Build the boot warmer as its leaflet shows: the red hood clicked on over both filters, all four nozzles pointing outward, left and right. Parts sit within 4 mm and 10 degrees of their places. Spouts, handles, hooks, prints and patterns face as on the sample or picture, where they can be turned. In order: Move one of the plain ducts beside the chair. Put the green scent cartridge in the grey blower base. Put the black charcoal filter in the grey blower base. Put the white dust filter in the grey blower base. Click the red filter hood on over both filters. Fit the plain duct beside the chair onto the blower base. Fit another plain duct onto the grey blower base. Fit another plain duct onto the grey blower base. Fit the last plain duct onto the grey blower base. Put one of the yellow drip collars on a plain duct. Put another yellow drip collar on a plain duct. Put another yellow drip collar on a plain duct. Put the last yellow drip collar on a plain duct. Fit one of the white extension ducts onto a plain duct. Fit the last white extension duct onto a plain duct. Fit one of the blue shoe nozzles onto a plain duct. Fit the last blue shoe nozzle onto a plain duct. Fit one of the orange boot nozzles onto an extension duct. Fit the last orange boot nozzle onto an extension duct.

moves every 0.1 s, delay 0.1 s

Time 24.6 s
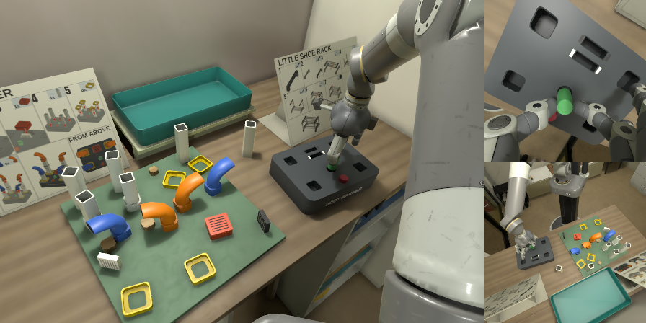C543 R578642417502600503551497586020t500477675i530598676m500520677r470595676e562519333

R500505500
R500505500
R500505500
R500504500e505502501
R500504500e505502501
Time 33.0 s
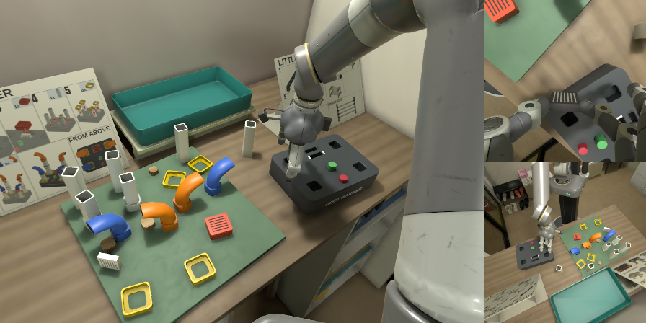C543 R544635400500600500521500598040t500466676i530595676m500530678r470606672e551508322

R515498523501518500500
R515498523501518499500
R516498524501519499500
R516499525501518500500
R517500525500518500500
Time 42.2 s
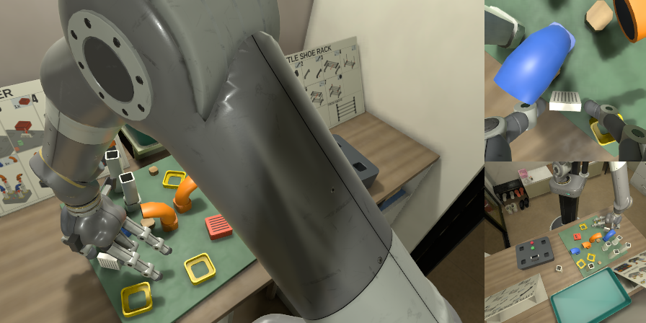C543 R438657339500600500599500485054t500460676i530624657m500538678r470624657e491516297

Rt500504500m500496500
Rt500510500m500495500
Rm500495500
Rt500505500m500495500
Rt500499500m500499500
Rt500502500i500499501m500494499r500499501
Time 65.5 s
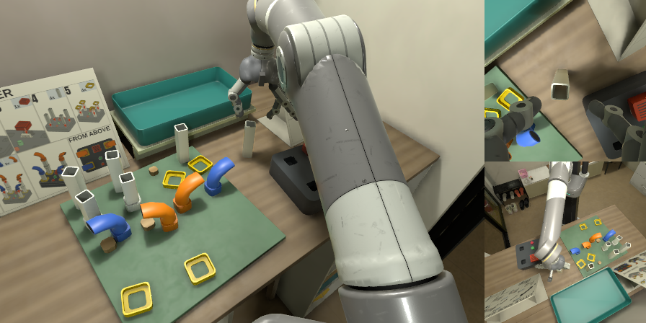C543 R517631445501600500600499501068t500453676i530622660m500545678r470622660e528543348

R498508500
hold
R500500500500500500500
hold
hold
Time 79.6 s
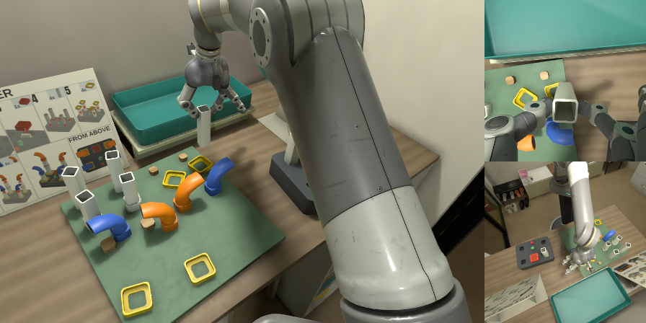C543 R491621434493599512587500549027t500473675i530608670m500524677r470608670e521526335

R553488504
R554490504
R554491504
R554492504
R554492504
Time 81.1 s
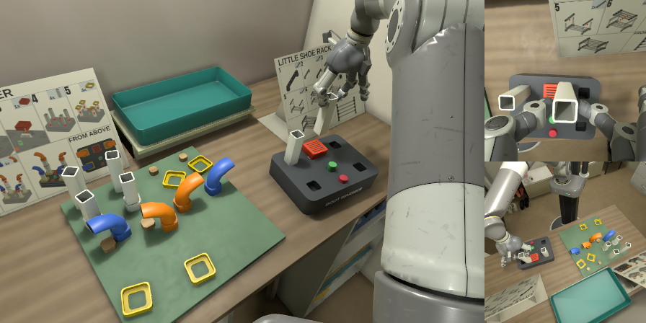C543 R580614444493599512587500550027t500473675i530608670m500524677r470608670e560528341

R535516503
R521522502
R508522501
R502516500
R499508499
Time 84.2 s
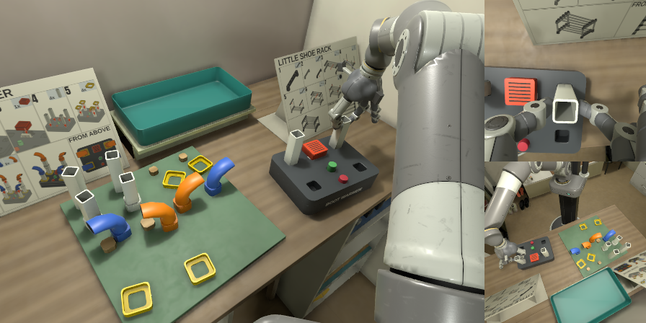C543 R588633445494599513587499549027t500474675i530608670m500524677r470608670e566536346

hold
hold
hold
hold
hold
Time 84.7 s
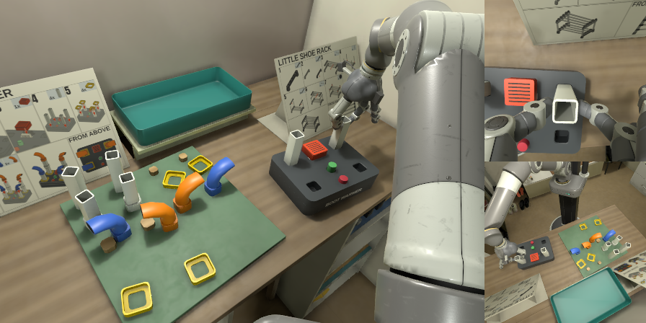C543 R588633445493599513587499549027t500474675i530608670m500523677r470608670e566536346

hold
hold
hold
hold
hold
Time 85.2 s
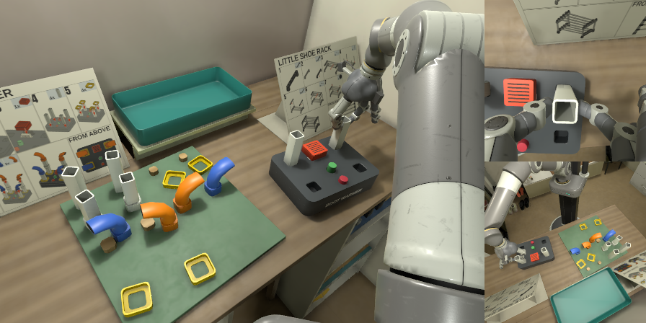C543 R588633445493599512587500550027t500473675i530608670m500523677r470608670e566536346

hold
hold
hold
hold
R501507501500500500500
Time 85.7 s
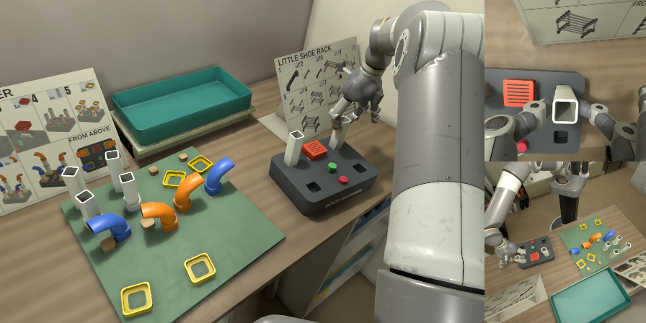C543 R588633445493599512587500549027t500473675i530608670m500523677r470608670e566536346

hold
hold
hold
hold
hold
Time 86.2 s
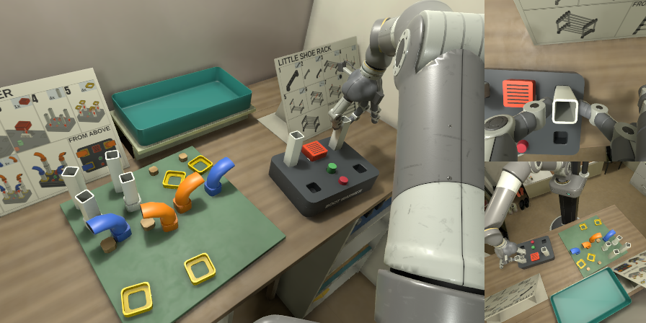C543 R588633445493599513587500549027t500473675i530608670m500523677r470608670e567536346

hold
hold
hold
Rm500479493
hold
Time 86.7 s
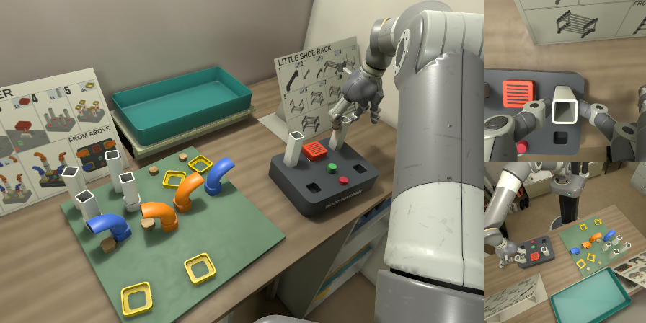C543 R588633445493599513587500549027t500473675i530608670m500523677r470608670e567536345

R501507502
hold
hold
hold
hold
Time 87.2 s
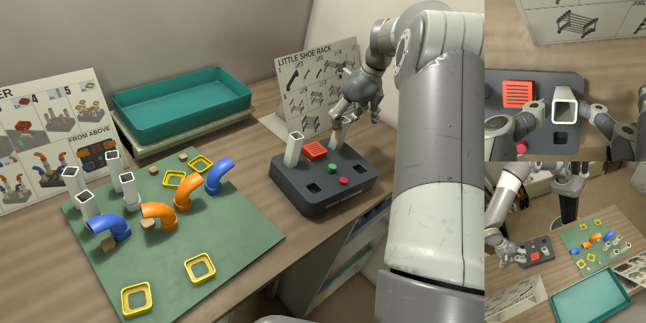C543 R588633445493599513587500549027t500472675i530608670m500522677r470608670e567536345

hold
hold
hold
hold
hold
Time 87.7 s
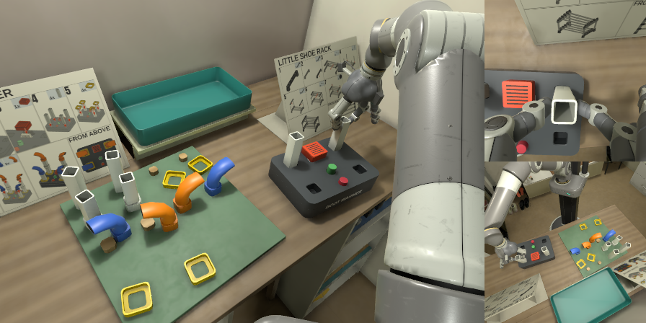C543 R588633444493599512587500549027t500472675i530608670m500522677r470608670e567536345

hold
hold
hold
hold
hold
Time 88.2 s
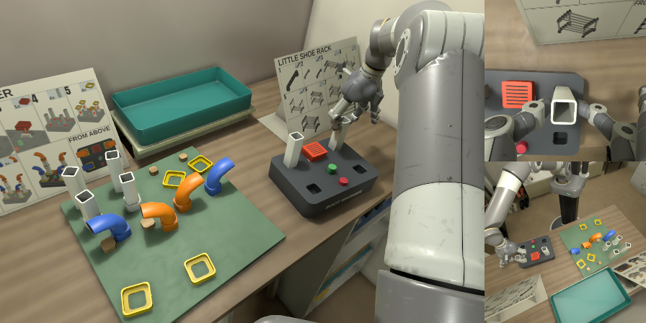C543 R588633444493599512587500549027t500472675i530608670m500522677r470608670e567536345

hold
hold
hold
hold
hold
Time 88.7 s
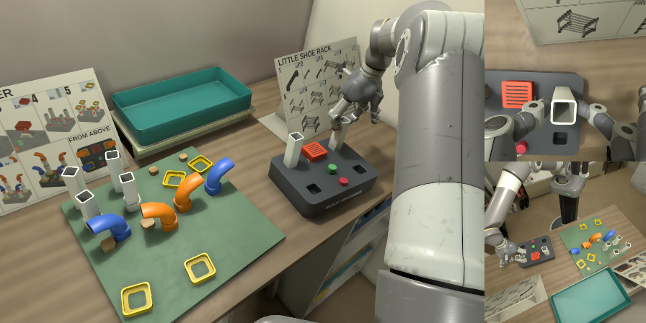C543 R588633444493599512587500549027t500471675i530608670m500521677r470608670e567536345

hold
hold
hold
hold
hold
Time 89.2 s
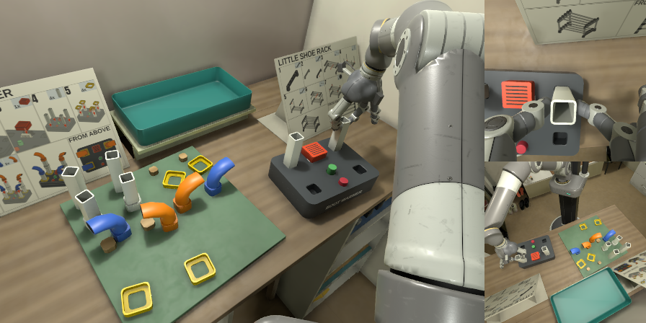C543 R588633444493599512587500549027t500471675i530608670m500521677r470608670e567536345

hold
hold
hold
hold
hold
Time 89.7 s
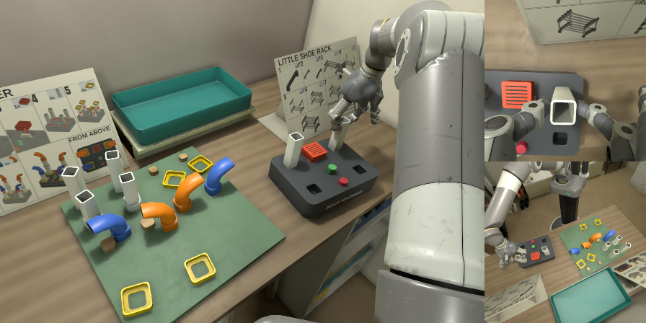C543 R587633444493599512587500549027t500471675i530608670m500521677r470608670e567536345

hold
hold
R503503504t500515496m500483494
R504500505t500506499m500493498
R504500505t500500499m500501500
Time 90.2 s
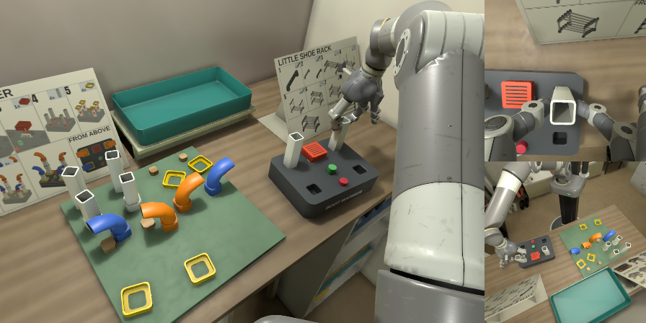C543 R588633445493599512587500550027t500469676i530608670m500520677r470608670e567536346

R503499504t500499499m500503500
R502494503t500499499m500504500
R501486502t500499499m500505500
R500476501t500499500i500507495m500508501r500507495
R497471499t500499500i500509493m500507501r500509493
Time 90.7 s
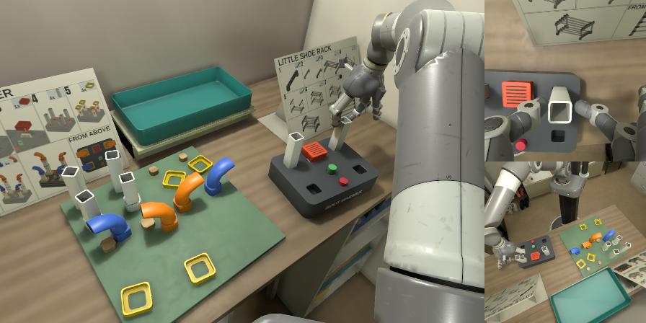C543 R588627446493599512587500549038t500465676i530609670m500526677r470609670e566535345

R482472495m500506501
R466476492499501500500t500501500i500509493r500509493
R455483489499502499500i500509492r500509492
R451490487499502499500i500507494r500507494e477477486
R449495487498502500500t500501500i500503497r500503497
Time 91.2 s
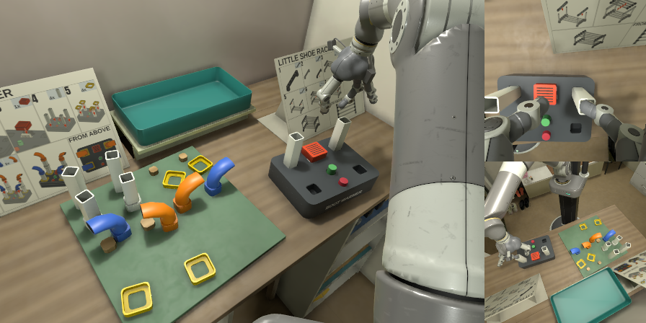C543 R570616440494599512588499547043t500465676i530621661m500531678r470621661e557523338

R449496487498502500500i500503497r500503497
R448498487498502500500
R448499487498503500500
R449500487498503500500i500503497r500503497
R450501487499502500500
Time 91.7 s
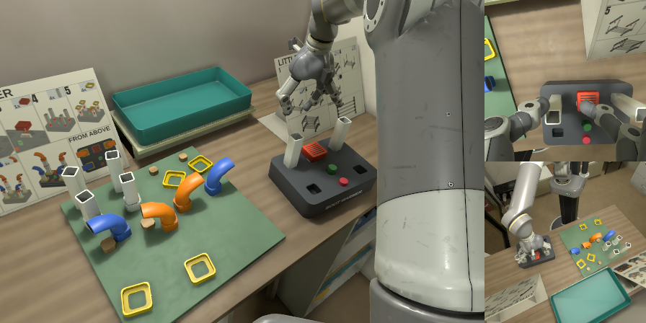C543 R542615432495599509590500543043t500466676i530619662m500531678r470619662e544516331

R449502487499502500500i500503497r500503497
R449501487498503500500i500506494r500506494
R449502487498503500500
R449503487498503500500i500507494r500507494
R449502487498503500500
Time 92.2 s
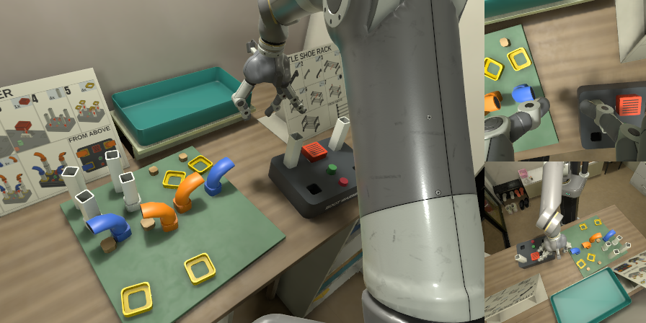C543 R511616423497600507593501537043t500466676i530621661m500531678r470621661e532514327

R449502487498503500500i500503497r500503497
R449502487499503499500i500503497r500503497
R449502488499503499500
R448502487498503500500i500505496r500505496
R449503487498502500500
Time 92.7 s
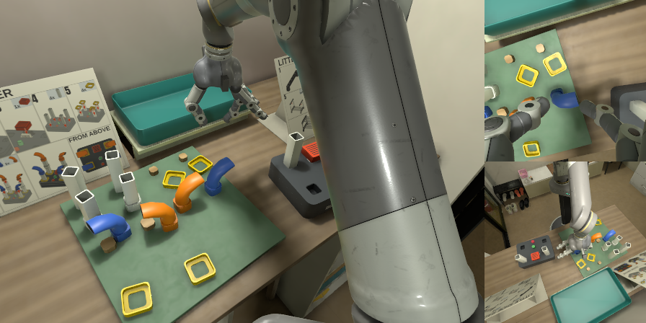C543 R485617416498600504595500532043t500466676i530622659m500531678r470622659e519517325

R449503487499502500500i500503497r500503497
R449503487499503500500
R449504487499503500500
R449505488499502500500
R449506488499502500500
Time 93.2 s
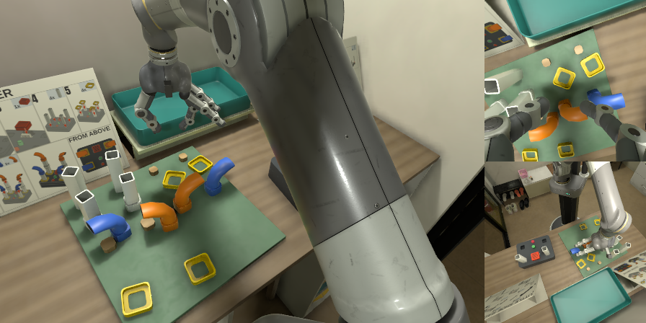C543 R457619408499600502596500527043t500466676i530625657m500531678r470625657e505524324

R450507487499502500500
R452508488499502500500
R456509489
R464511491500501500500
R472512492
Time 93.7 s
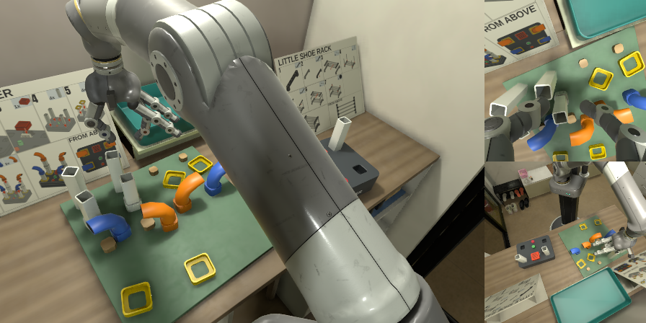C543 R432624400501600500597499524043t500466676i530625657m500531678r470625657e492536324

R481512495500501501500
R490511498
R497507499
hold
hold
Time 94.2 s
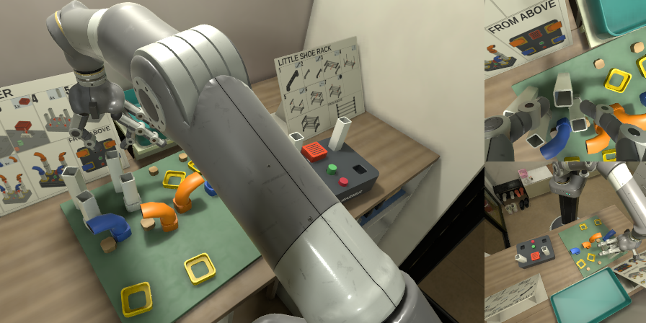C543 R427629399500600500597500523043t500466676i530625657m500531678r470625657e489540324

hold
R500501501500497500500
R500504500500494500500
R500509499499492500500
R500514499499492500500
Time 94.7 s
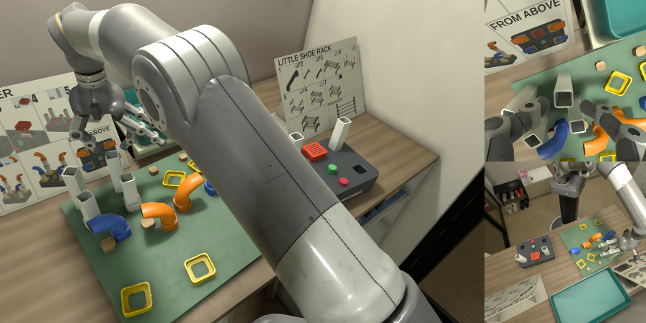C543 R427631398500600500595500531043t500466676i530625656m500531678r470625657e489541325

R500518500500495500500
R500518500
R500514500
R500510500
R501505500
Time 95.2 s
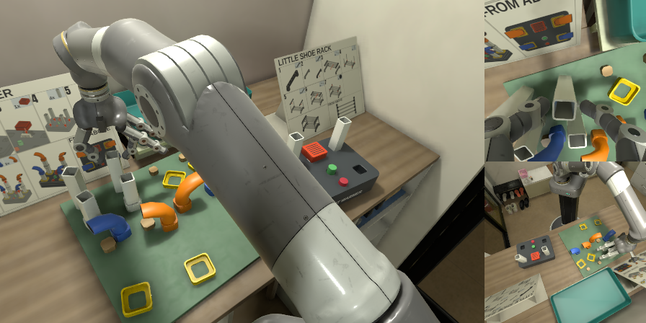C543 R426639398500600500594500535043t500466676i530625656m500531678r470625657e488544326

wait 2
R500500500
Rt500504500m500497500
Rt500508500m500494500
Rt500504499i500498502m500494499r500498502
Rt500502500i500500501m500498500r500500501
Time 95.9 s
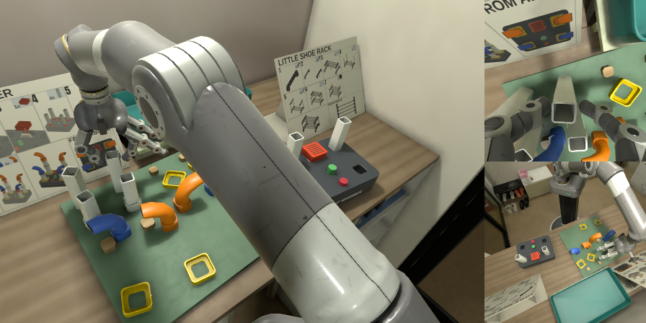C543 R426639398500600500594500535035t500470676i530625657m500528678r470625657e488544326

Rm500496500
Rt500499501m500497501
Rm500496500
Rt500503499m500497499
Rt500509497i500498502m500489496r500498502
Rt500515495i500494505m500481492r500494505
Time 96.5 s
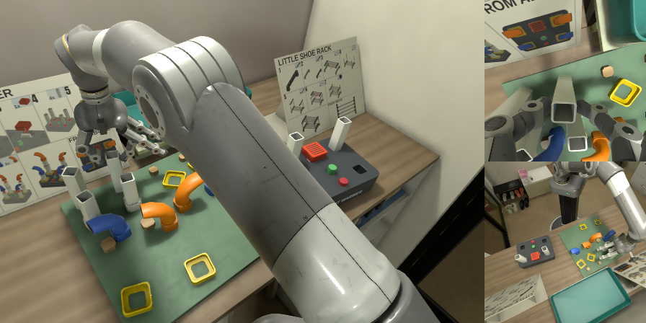C543 R426639399500600500594500535029t500471676i530623659m500523677r470623659e488544326

Rt500515495i500491508m500479492r500491507
Rt500515495i500491507m500479492r500491507
Rt500514496i500492506r500492506
Ri500494504m500479492r500492505
Ri500497502r500492505
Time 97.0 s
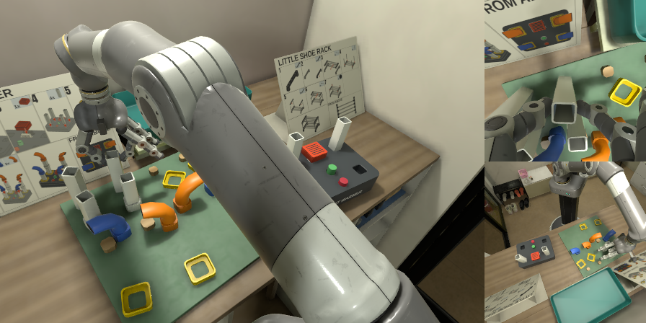C543 R426639398500600500594500535027t500472675i530608670m500523677r470611668e488544326

R501498500r500493504
R502492501r500492504
R502483501
R502473501r500494503
R501465500r500494503
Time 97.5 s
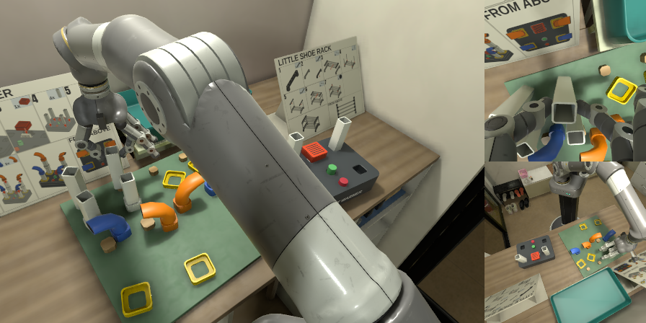C543 R427633399500600500594500535027t500472675i530606672m500523677r470600674e489542325

R500457500
R503453499
R515454499
R530460498
R542469498499499500500
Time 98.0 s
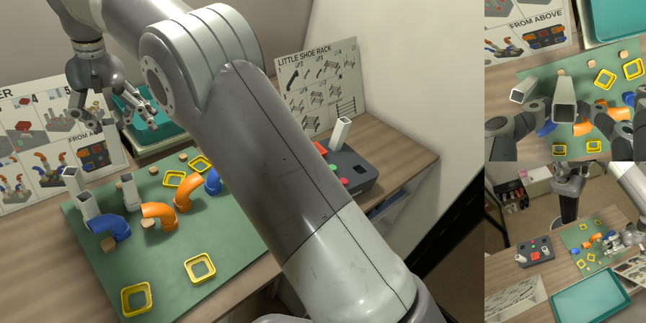C543 R433609399500600500594500535027t500472675i530605672m500523677r470596676e495530321

R548478497499498500500
R552486496500498499500
R553490497500498499500
R554492497499498500500
R554495497499498500500
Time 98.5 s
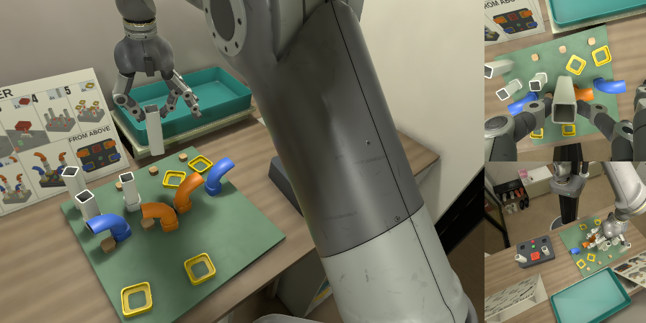C543 R462601398499600500592501538027t500472675i530605672m500523677r470596676e511513314

R554497497500498499500
R554498497500498499500
R554499497500498499500
R554500497499498499500
R553500497499498500500
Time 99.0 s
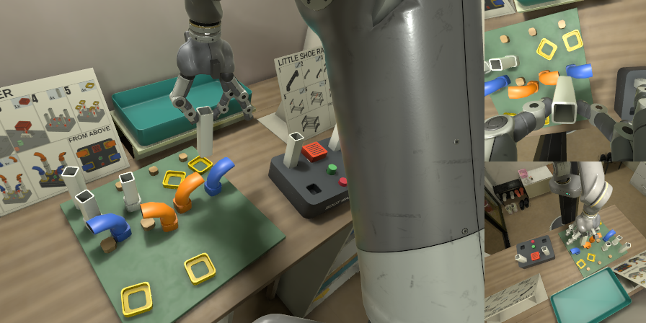C543 R495600397500600500591500542027t500472675i530605672m500523677r470596676e525503309

R553501497500498500500
R554501497500498499500
R554502497500498499500
R554503497500498499500
R554504497500498500500
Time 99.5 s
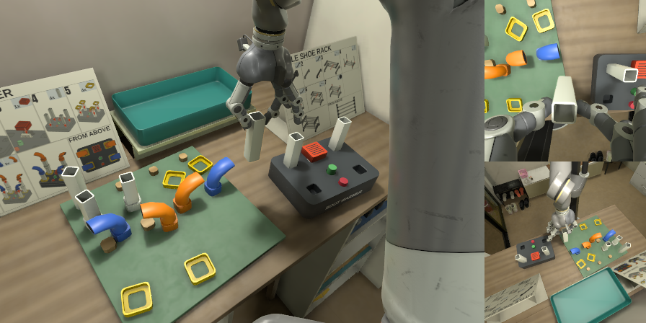C543 R522602397500600500589500546027t500472675i530605672m500523677r470595676e536499305

R554505497500498500500
R553507497499498499500
R553509497
R551513497500499500500
R547519497500499500500
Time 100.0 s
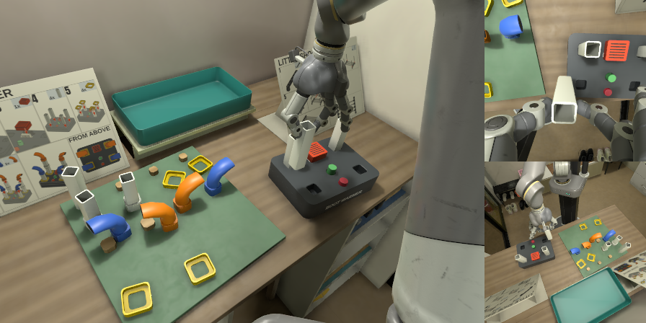C543 R551606396500600500587500549027t500472675i530605672m500523677r470595676e544498306

R540525498500499499500
R523529499
R508530500
R501526499
R499518500
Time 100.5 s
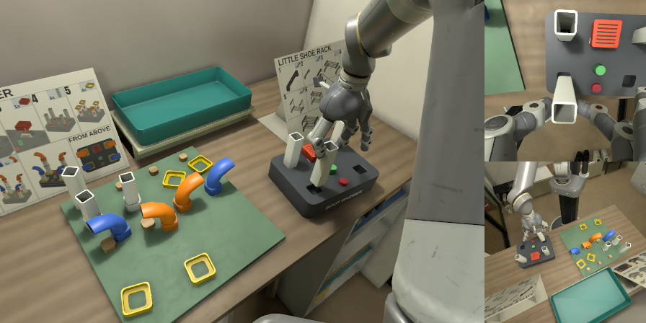C543 R563621396500600499587500550027t500472675i530605672m500523677r470595676e547502313

R500509500
hold
hold
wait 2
R499501499
R498502499501499501500
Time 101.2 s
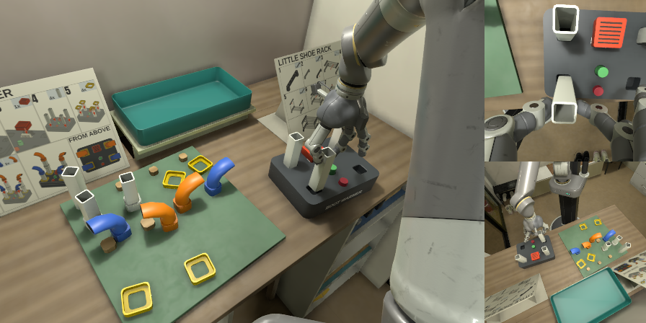C543 R563624396501600500587500549027t500472675i530605672m500523677r470595676e547503314

R498504499
R499504499500500500500
R500505499
R500505500
R500506500
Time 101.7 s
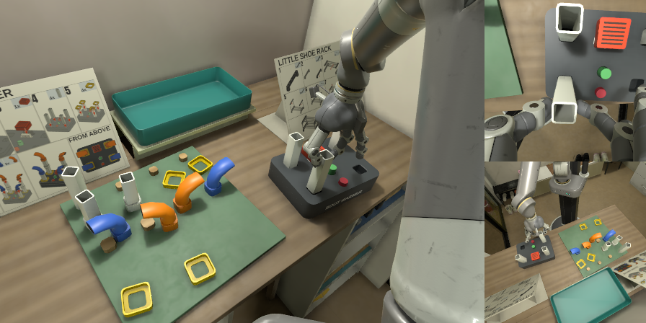C543 R562626395500600500587500550027t500472675i530605672m500523677r470595676e547503314

R500506500
R500507499
R500508499
R500509500
R500509500
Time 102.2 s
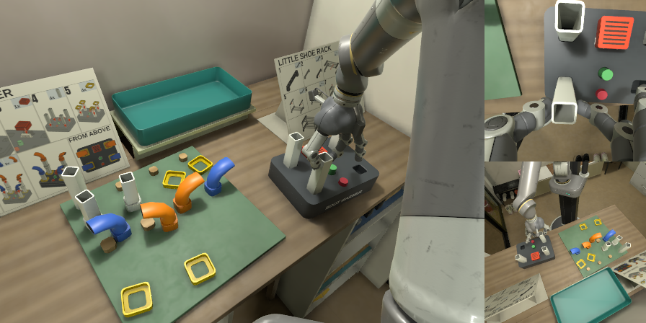C543 R562629396500600500587500550027t500472675i530606672m500523677r470595676e547504316

R500509499
R500509499
R500509499
R500509500
R500509500
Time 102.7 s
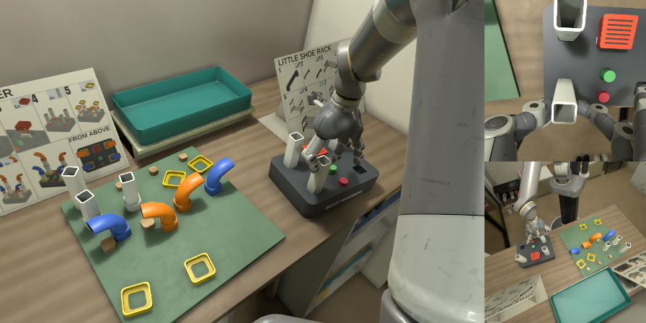C543 R562632396500600500587500550027t500472675i530606672m500523677r470595676e547505317

R500509499
R500508499
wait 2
R500504500t500507498i500501499m500489497
R500500500500500500500t500501500i500501500m500499500
R500500500t500499500i500501500m500501500
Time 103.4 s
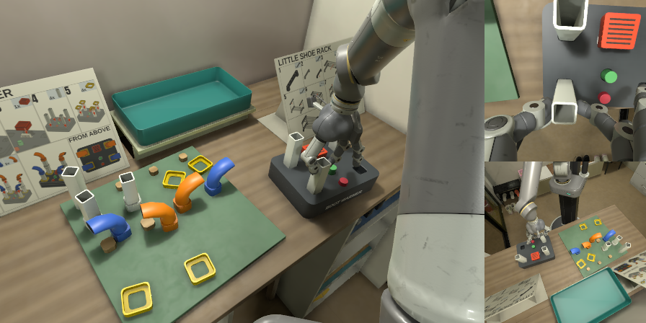C543 R562633396500600501587500550028t500472675i530604673m500523677r470595676e547505317

R500499500t500497500m500502500
R500494500t500496500m500503500
R500486500t500496500m500503500
R499477500t500498500i500502499m500504500r500502499
R496472499t500499500i500508494m500504500r500515492
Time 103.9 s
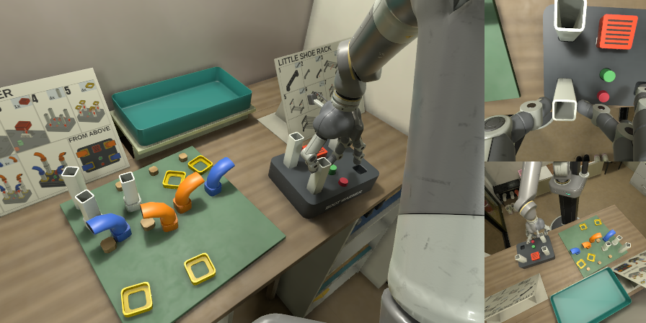C543 R562628396500600501587500550036t500468675i530605672m500527677r470596676e547503314

R482473499500497500500t500499500i500515489r500517491
R466477498500495501500m500502500r500520487
R455483498500493501500i500511492m500502501r500514490
R450490497499492501500i500507494r500511491
R448495497499491501500t500499500r500507494
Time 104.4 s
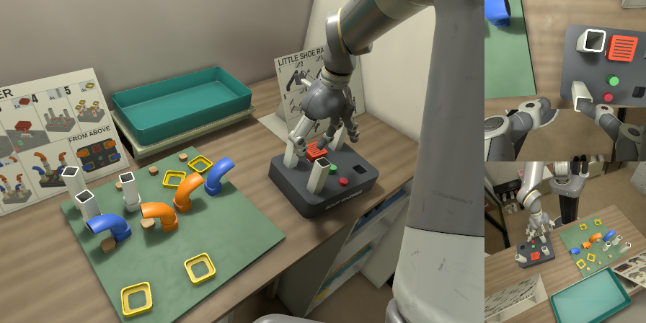C543 R546616394499600501582500557041t500467675i530620661m500531678r470619662e542499307

R447497497500490501500
R447498497500489501500i500502498r500505496
R448499497500489502500
R448501498500489502500r500503497
R448502498500488502500i500502498
